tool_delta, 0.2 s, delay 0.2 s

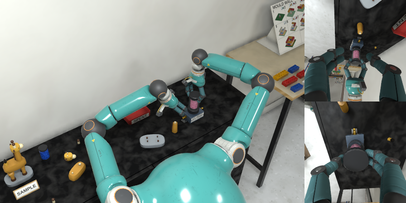R 223 1161 1339, 0 100 0, -55 0 83, 46, tips 0 -31 145, 12 31 147, -12 32 146. L 118 1105 1196, 35 83 43, -77 0 63, 54, tips 0 36 146, 12 -35 147, -12 -35 147. Base. Camera 1299, 1 67 75, 100 -1 0

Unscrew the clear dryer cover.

R499500499499500504503t500498500i500502500m500502500 L500500500500500500501t500500500i500500500m500500500 B500500500
